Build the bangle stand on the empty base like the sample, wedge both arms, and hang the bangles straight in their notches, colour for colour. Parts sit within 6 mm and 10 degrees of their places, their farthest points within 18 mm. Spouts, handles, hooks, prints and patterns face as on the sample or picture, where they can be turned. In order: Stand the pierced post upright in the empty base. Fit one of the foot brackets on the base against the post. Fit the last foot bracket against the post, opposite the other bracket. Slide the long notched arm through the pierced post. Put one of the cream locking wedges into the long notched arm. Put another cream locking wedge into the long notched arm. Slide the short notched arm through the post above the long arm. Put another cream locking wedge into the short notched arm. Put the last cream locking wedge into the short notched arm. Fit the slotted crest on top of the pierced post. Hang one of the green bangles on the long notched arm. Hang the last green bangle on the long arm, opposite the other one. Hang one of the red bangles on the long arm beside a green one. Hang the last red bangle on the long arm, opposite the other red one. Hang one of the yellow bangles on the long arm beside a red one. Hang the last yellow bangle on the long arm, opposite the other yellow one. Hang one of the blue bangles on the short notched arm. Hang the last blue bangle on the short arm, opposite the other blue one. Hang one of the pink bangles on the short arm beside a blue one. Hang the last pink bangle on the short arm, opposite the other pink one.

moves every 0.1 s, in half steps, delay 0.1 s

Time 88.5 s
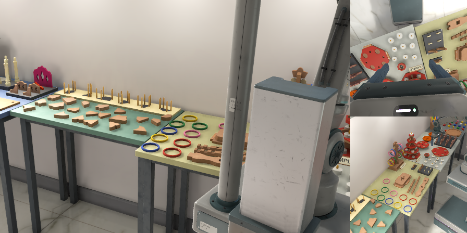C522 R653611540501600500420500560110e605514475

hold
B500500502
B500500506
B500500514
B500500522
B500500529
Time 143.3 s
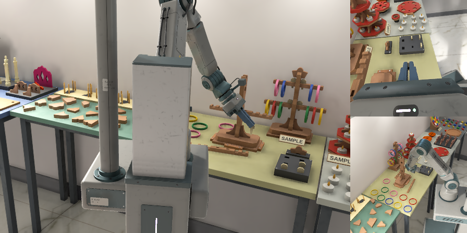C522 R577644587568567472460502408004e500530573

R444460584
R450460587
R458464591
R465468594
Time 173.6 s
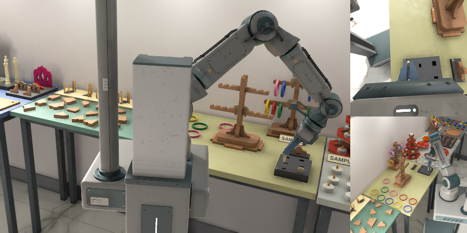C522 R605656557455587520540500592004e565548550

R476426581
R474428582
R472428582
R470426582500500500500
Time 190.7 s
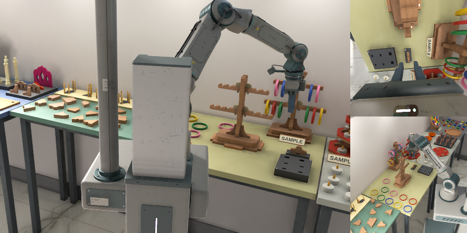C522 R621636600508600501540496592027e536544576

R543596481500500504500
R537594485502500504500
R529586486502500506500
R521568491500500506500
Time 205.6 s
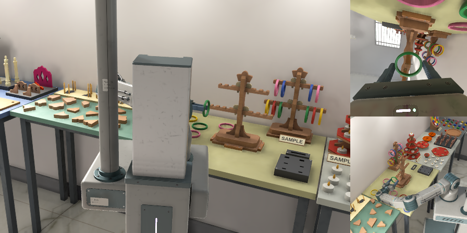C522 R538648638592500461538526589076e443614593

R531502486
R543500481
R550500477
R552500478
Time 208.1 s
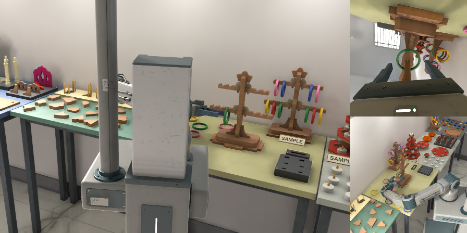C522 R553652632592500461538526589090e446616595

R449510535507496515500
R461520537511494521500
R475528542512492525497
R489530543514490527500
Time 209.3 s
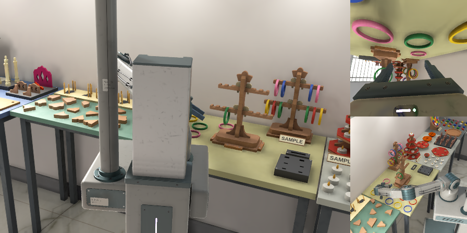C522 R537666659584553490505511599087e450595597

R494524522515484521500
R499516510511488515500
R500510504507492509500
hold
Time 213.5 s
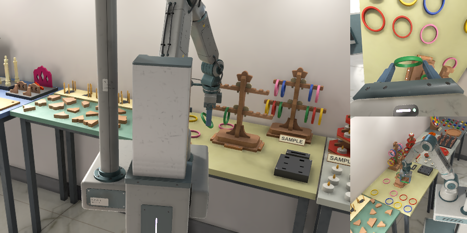C522 R542652611500600510512490599075e508524564

R585506436504504522500
R590508444504504522500
R594508450505504520500
R597508459507506519500
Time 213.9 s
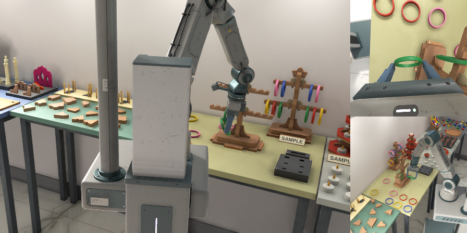C522 R560653597484598514517489598075e526526559

R601508467507506519500
R604506475507504519500
R605506483509504519500
R605502495511506519500
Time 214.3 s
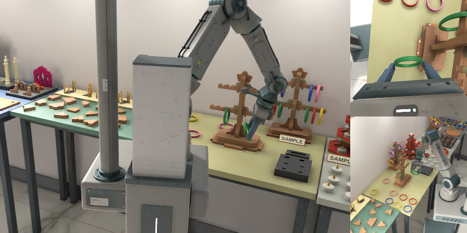C522 R581655590471594519522488597075e544534558

R604498509511506521500
R598490529513508521500
R589484548516508523500
R564478565521508521500
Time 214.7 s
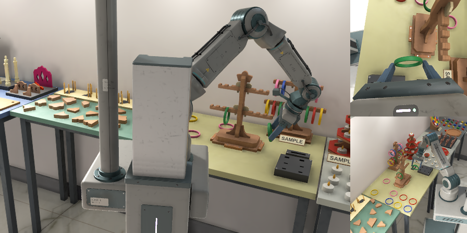C522 R602654592458587527529484595075e561548556

R535476573523510522500
R506480561519508515500
R491488537515506509500
R489494519
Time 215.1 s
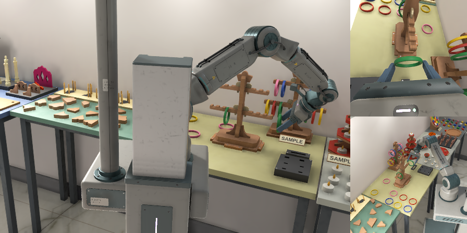C522 R611650604448575541537477590075e571560555

hold
hold
R500500498500500502500
hold
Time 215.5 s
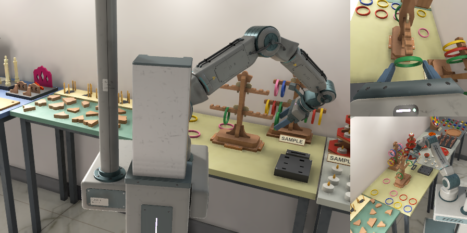C522 R610649607447572544538474589075e571560555

hold
R485492507
R467486514
R452490521500500498500
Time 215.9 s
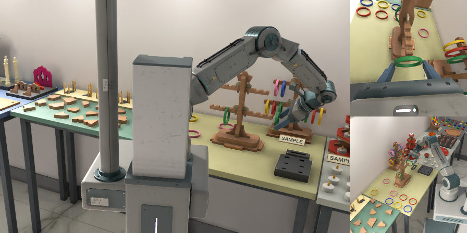C522 R609649607446572544539474589075e571560555

R446500524
R446504524
R444504524
R446504524e473480518
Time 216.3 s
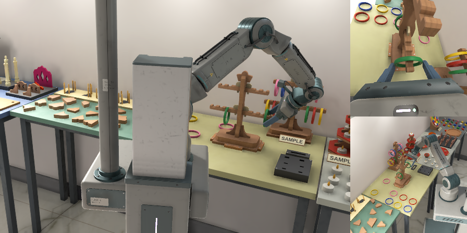C522 R598648612447572545538474588075e565553557

R452504523
R469510514
R484516505
R496520502
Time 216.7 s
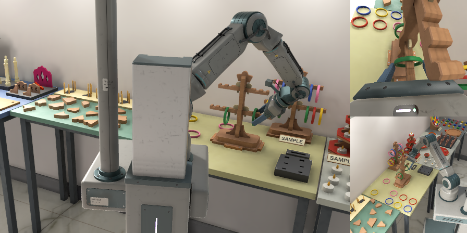C522 R589649616447572544538474589075e560550560

R500518500
R500512500
hold
hold
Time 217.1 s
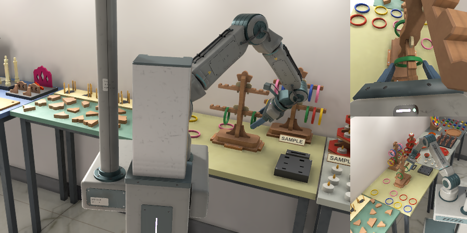C522 R588653616447572545538474588075e561551561

hold
R500500498500502500514
hold
hold
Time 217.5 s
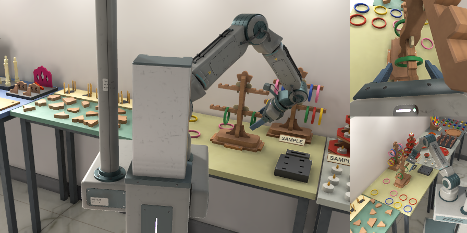C522 R588653616447572545539474588089e561551561

hold
R508498497
R525498490
R543496481
R556496474
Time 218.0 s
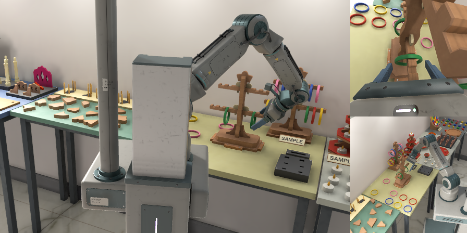C522 R590653615447572545539474588089e562552560

R565498464498496498500
R569506453496490496500
R553522436493484491500
R520540419489480489500
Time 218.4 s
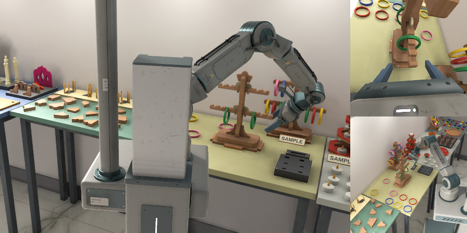C522 R603653608447574542536474590089e568558557

R476544418489478489497
R439540432489478491500
R411530452490480493500
R396520471490482495500
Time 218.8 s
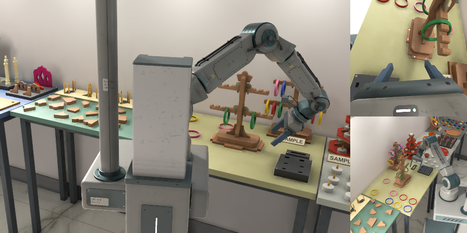C522 R601661592447580529520479596086e568557556

R389512482492484497500
R388506490492486497500
R390502496494486498500
R390500500494488498500
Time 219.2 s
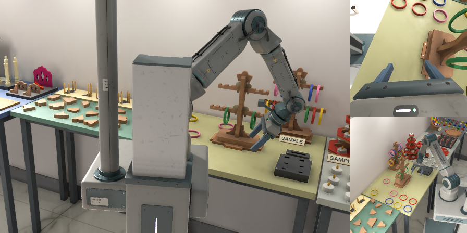C522 R578665587447583518509484598086e558547559

R389500504494488500500
R389498506494488500500
R389498506494488500500
R391496508494488500500
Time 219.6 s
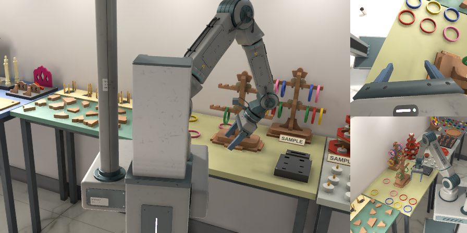C522 R555665588447584510499488599086e547539562

R391498508494488502500
R389500508494488502500
R391502508496486502500
R391504508494486502500
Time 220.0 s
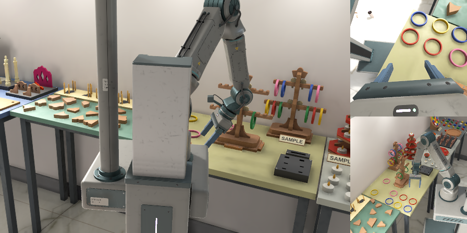C522 R531665590446584502491492599086e536535565

R393510507494484502500
R399518505492482501500
R422526503492482503500
R450530501494484504500
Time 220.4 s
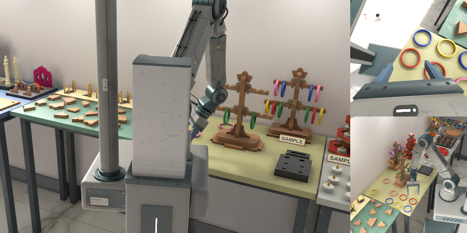C522 R509667591446584491479497598086e527535571

R478524500496490504500
R492512499
hold
hold
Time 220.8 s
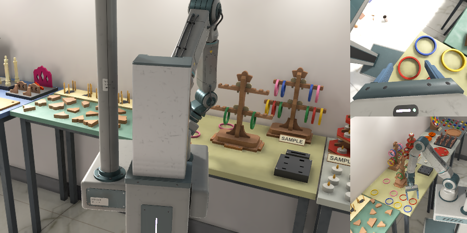C522 R502672592445582484471500596086e525539578

hold
R500512500
R500522500
R500528502
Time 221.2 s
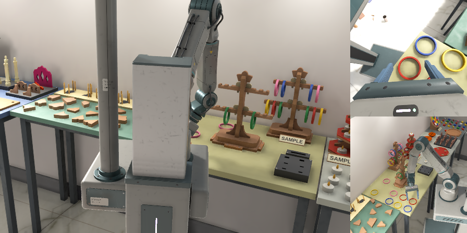C522 R502673591445582484472500596086e526540578

R502526502
R500522500
R500516500
hold
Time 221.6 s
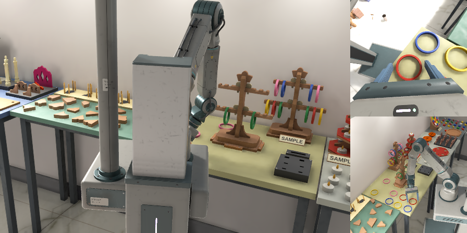C522 R502678592445582484472500596086e528544581

hold
R500500500
R500500500502500498496
hold
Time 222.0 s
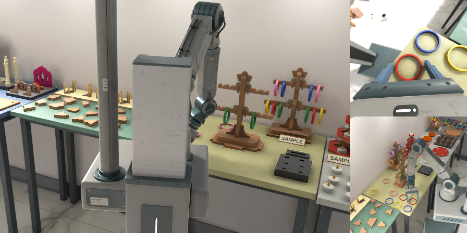C522 R502679592445582484472499596086e529545582

R500500500500500500500
R500500500500500500496
R500500500500500500500
R500500500500500500496
